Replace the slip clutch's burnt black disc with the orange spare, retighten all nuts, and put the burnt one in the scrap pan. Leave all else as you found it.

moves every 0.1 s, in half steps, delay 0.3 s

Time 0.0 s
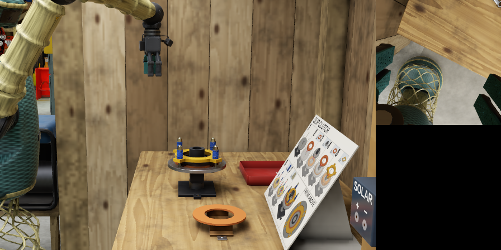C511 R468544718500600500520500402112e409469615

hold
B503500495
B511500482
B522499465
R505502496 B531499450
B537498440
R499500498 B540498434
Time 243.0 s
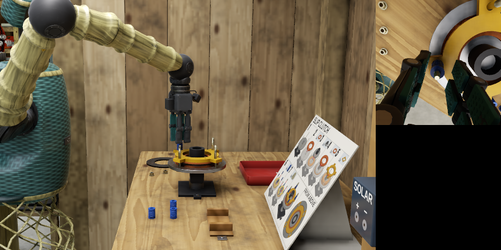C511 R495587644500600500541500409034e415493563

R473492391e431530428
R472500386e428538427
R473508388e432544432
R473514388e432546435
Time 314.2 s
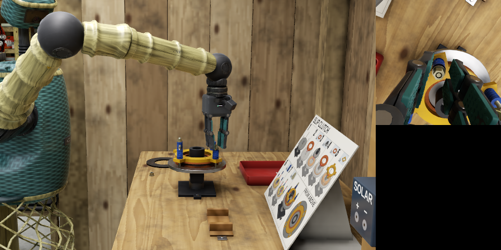C511 R524586617500600500407500464025e422506557

R498500501500394500500e507532483
R500500500500394500500
R500500500500396500500e507532486
R501500502500394500500
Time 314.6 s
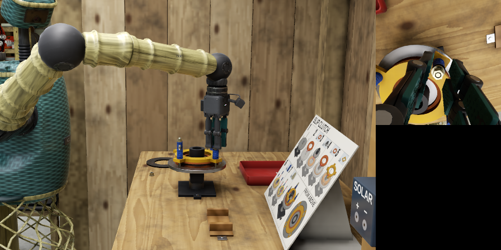C511 R524586617500600500460500408025e423513552

R500502503500394500500e506528489
R500498503499394498500
R498500501499394498500e506526489
R500498500500394500500
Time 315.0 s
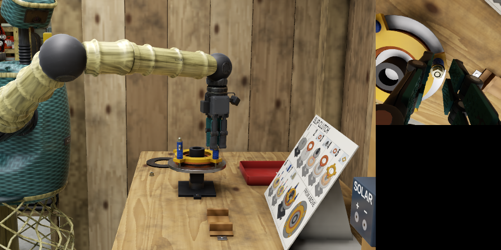C511 R524586617500600500538500407025e424519549

R500502500498396501500e506526492
R500500500500396500500
R498500501500392500500e506526492
R500498500500394500500
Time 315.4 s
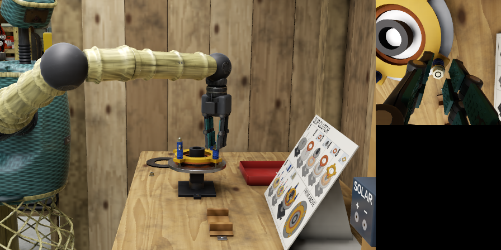C511 R524586617500600500593500462025e426525547

R500500503500394500500e506522495
R500500503500394500500
R500500500500394500500e506524495
R500498500500394500500
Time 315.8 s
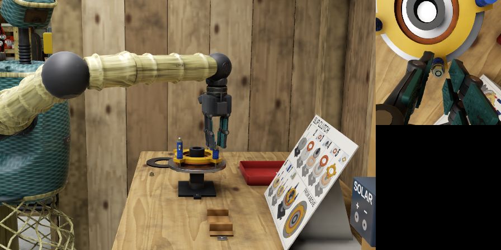C511 R524586617500600500592500539025e427529546

R500500500500396500500e505520496
R498500501500430500500
R498500501500472500500
hold
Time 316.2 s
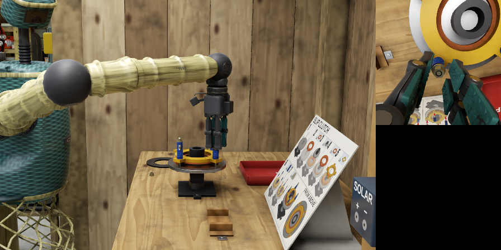C511 R524586617500600500537500593025e428534545

hold
R501500502500500500475
hold
hold
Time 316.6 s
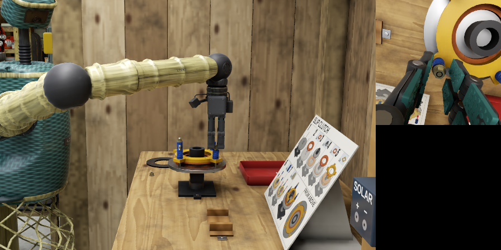C511 R524586617500600501506499600025e428536544

hold
R502498499500504500500
R502498499500536500500
R502498499499576498500e497488503
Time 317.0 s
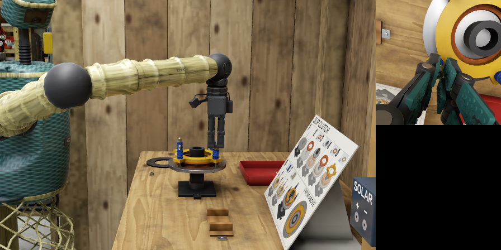C511 R524586617500600500505500600009e428536544

R500498500499600498500
R502498499500604500500e497480505
R502498499500606500500e497480505
R502498499500606500500e497482505
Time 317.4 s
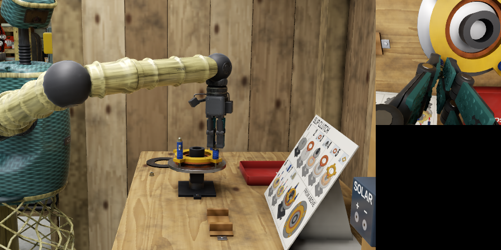C511 R524586617500600500532500595008e428534545

R502498499500606500500
R502498499500604500500e497482505
R503498500500604500500
R503498500500606500500e497478508
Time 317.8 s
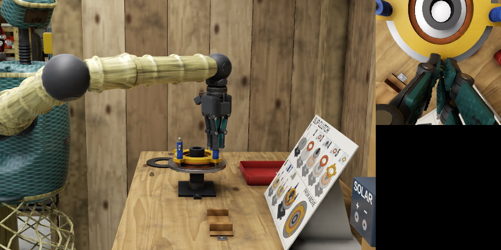C511 R524586617500600501589500545008e427530546

R503498500500606500500
R502498499500606500500e495476510
R502498499499604498500
R502498499500606500500e496476511
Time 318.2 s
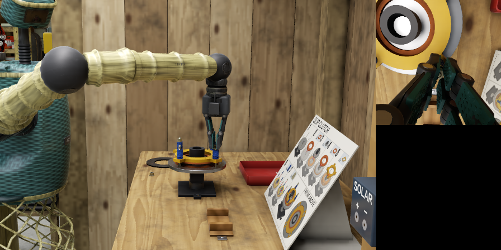C511 R523586617500600501595500470008e426526547

R503500500500606500500
R501500502500606500500e498474513
R501500502500606500500e498474513
R502500499500604500500e496472514
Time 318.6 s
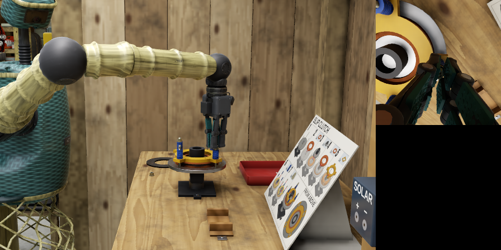C511 R523586617500600500546500411008e425520549

R502500499500608500500e496470517
R502500499498610501500e496468520
R500500500498610501500e494466521
R501500502500610500500e496466522
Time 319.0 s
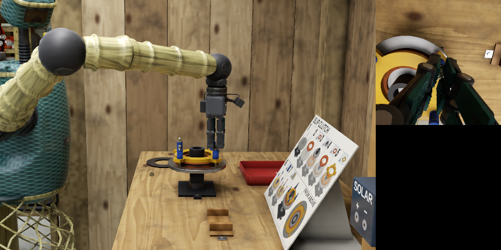C511 R524586617500600500471500404008e424514552

R501500502500610500500e494464524
R500500500500608500500e494462527
R500500500498610501500e494460529
R500500500498608501500e495462531
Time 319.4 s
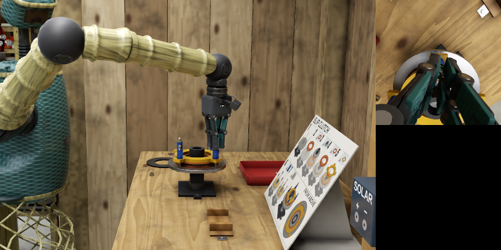C511 R524586617500600500410500456008e422507556

R501500502500582500500
R500500500500548500517
R500500500498522501500
hold
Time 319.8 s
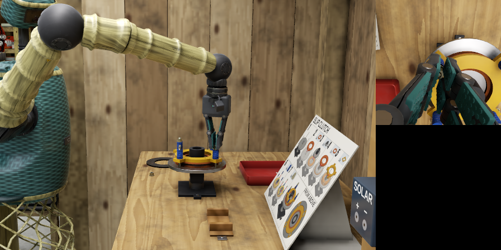C511 R524586617500600501406500535008e421499562

R501498502
R501498502499496498500e499506493
R500500500500462500500e501520480
R498500501500420500500
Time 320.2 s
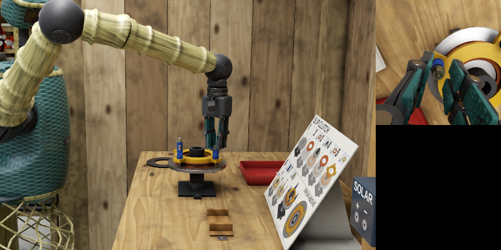C511 R524587617499600500417499555025e421496565

R500500500500396500500e505538469
R498498501500390500500
R500500500500390500500e506542471
R501500502500392500500
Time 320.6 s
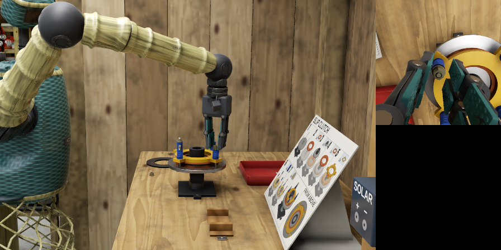C511 R524587617500600500404500528025e421500562

R500502500501394502500e507538478
R498500501501394502500
R500500500500394500500e507534481
R501500502500394500500
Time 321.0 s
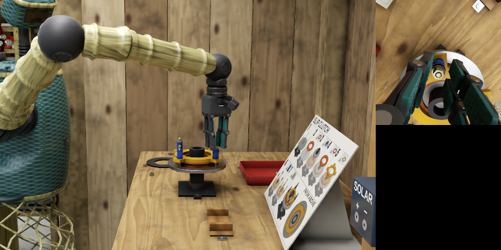C511 R524586617500600500414500450025e422508556

R500500500500394500500e505530485
R498498501500394500500e505532485
R498498501500394500500
R500500503500394500500e506526489
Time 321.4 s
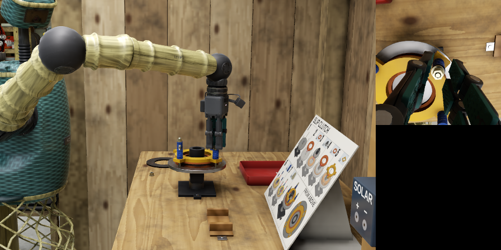C511 R524587617500600500475500403025e424515552

R500500503500394500500
R500500500500394500500e506528489
R500500500500394500500
R500502500500394500500e505526490
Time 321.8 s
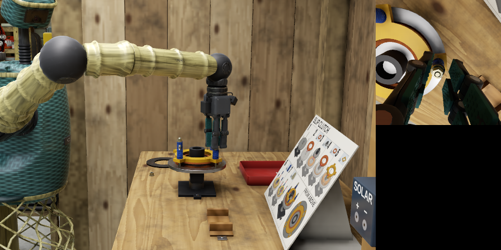C511 R524586617500600500552500414025e425521549

R500500503500392500500
R498500501500394500500e505524493
R500498500500394500500
R500500500500394500500e505524493
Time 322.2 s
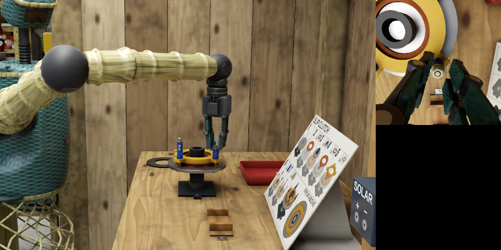C511 R524586617500600500597500477025e426526547

R501498502500394500500
R498500501500394500500e505524493
R498498501500396500500
R500500500500394500500e503520495
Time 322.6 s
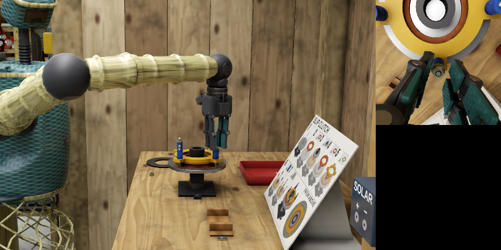C511 R524586617500600500585500553025e427531545

R501500502500420500500
R500502503500462500500
hold
R498498501
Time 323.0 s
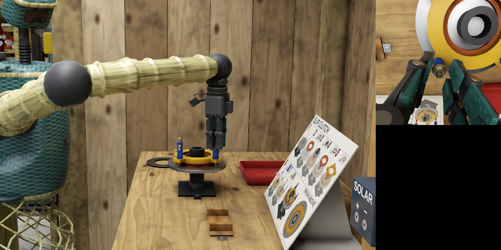C511 R524586617500600500522500598025e428535544

hold
hold
R500500500500500500475
hold
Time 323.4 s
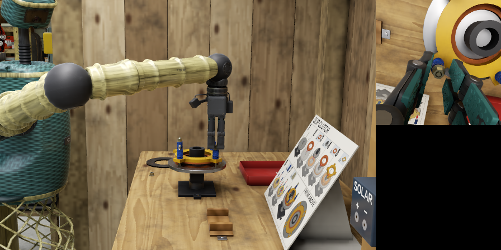C511 R524586617500600500505500600025e428536544

hold
hold
hold
hold
R502498499500510500500
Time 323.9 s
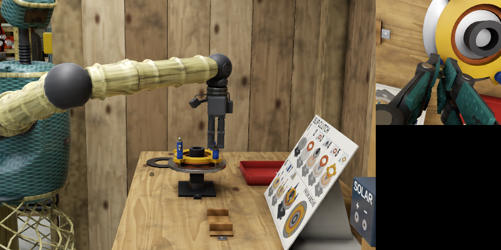C511 R524587617500600500505500600009e428536544

R502498499500548500500e498494501
R500498500499586498500
R500498500499602498500e495482504
R502498499500606500500
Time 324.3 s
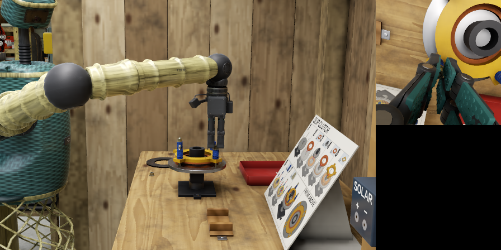C511 R524587617500600501508499600008e428536544

R502498499500606500500e497482505
R502500499499606498500
R502500499500604500500e497480505
R502500499500606500500
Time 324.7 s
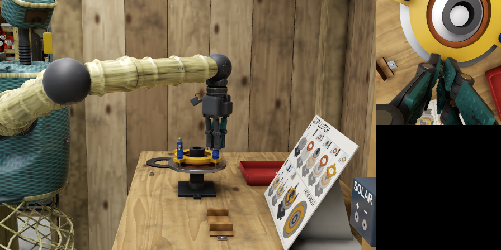C511 R524587617500600501570500572008e427532545

R502500499500606500500e497478508
R503500500498606501500e497482508
R503500500498604501500
R503500500500604500500e497476508
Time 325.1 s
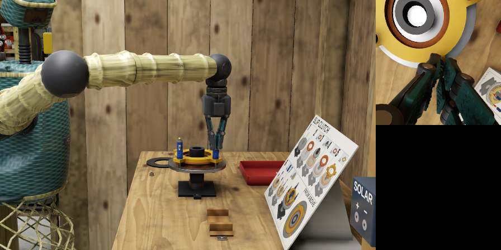C511 R523587617500600501600500502008e426528546

R502500499499604498500
R502500499499606498500e496474511
R502500499500606500500
R503500500500604500500e495474512
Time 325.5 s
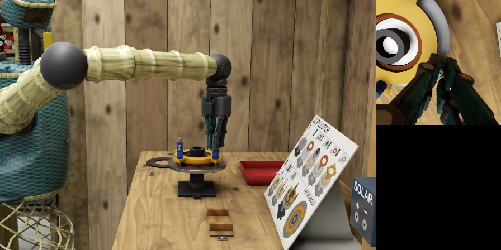C511 R523587617500600500573500431008e425523548

R503500500500606500500e496474514
R501500502498606501500e498474515
R500500500498608501500
R500500500500610500500e495466518
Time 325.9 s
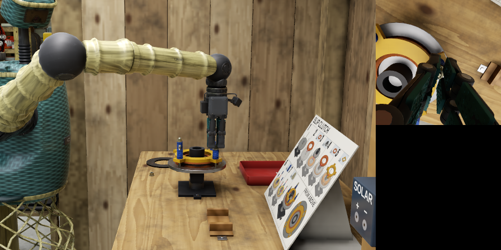C511 R523587617500600500503500400008e424517550

R500500500500610500500e496468520
R500500500500608500500e496466522
R500500500498608501500e494464524
R501500502498610501500e496464525
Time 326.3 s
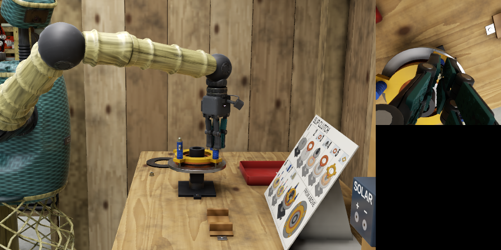C511 R524587617500600500430500428008e423511553

R501500502498610501500
R500500500498602501500e495462531
R500500500499572498500
R500500500499540498517
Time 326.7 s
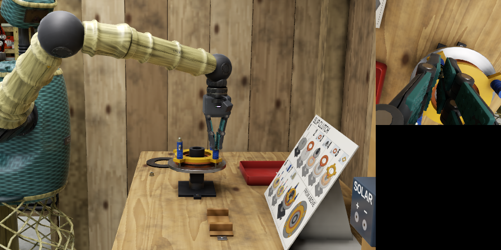C511 R524587617500600500400500501008e422504558

R500500500498516501500
R501500502498504501500
hold
R500500500499490498500e501508492
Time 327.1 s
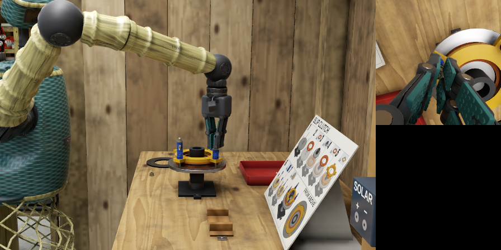C511 R524587617500600501415500553011e421498563

R498498501500450500500
R500500500500410500500e503536470
R500500500500390500500
R500500500500388500500e506542471
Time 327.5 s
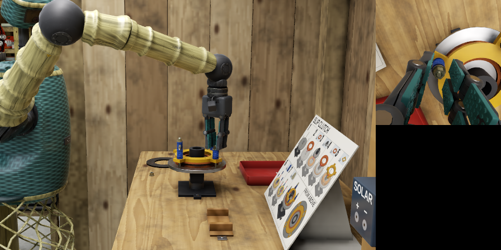C511 R524587617500600500415500553025e421498563

R500498503500390500500
R500500500501392502500e507538475
R500500500500392500500
R500500500500394500500e507534481
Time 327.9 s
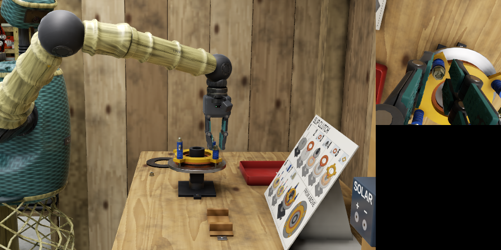C511 R524587617500600500402500482025e422505557

R500500503500396500500
R501500502500396500500e505532485
R498500501500394500500
R500500500500394500500e505530485
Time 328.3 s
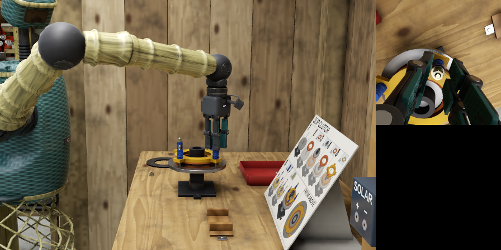C511 R524587617500600500445500416025e423513553

R498498501500394500500
R500500503500394500500e506528489
R500500500498394501500
R500500500500394500500e505526490
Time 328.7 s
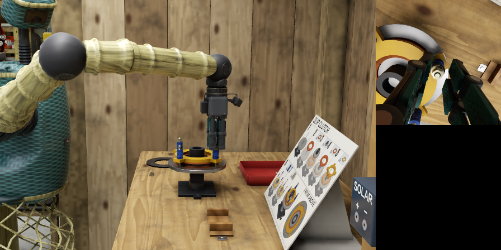C511 R524587617500600500520500402025e424519550

R498498501500394500500e506530489
R498500501500394500500
R501500502500394500500e505522493
R501500502500394500500
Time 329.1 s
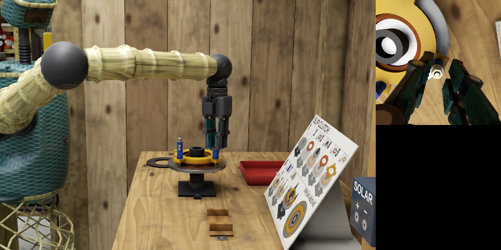C511 R524587617500600500584500446025e426524547

R500500500500394500500e505522493
R498500501500396500500
R498500501500394500500e505524493
R498500501500394500500
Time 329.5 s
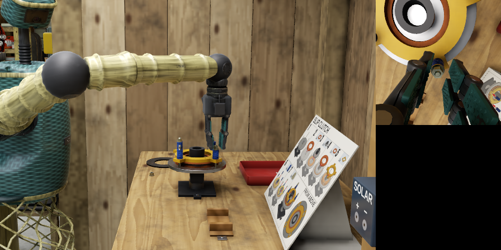C511 R524587617500600500597500523025e427529546

R500500500500394500500e505520496
R501498502500398500500
R501500502500434500500
R500498503500474500500
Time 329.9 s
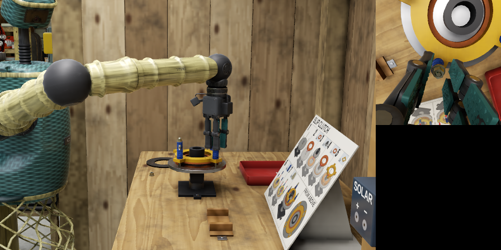C511 R524587617500600500553500585025e428534545

hold
hold
R500500500500500500475
hold
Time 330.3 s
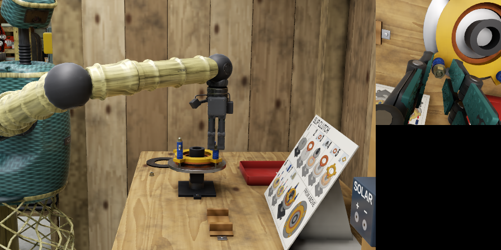C511 R524587617500600500506500600025e428536544

hold
hold
R502498499499506498500
R502498499499540498500e500498500
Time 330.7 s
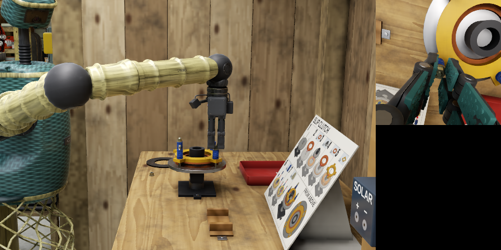C511 R524587617499600500505500600009e428536544

R502498499500580500500
R502498499500600500500e498486504
R500498500499604498500
R502498499499606498500e495482504
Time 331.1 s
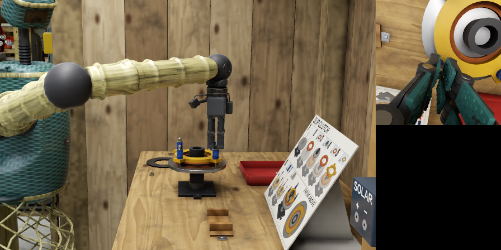C511 R524587617500600500517500599008e428536544

R502498499500606500500
R502498499500604500500e494478505
R502498499500606500500e495478507
R502498499500606500500e497478508
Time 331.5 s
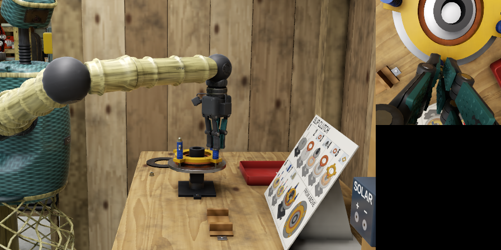C511 R523587617500600501580500560008e427532545

R503498500500606500500e497478508
R503498500500606500500e497478508
R503498500500604500500
R502498499500606500500e496474511
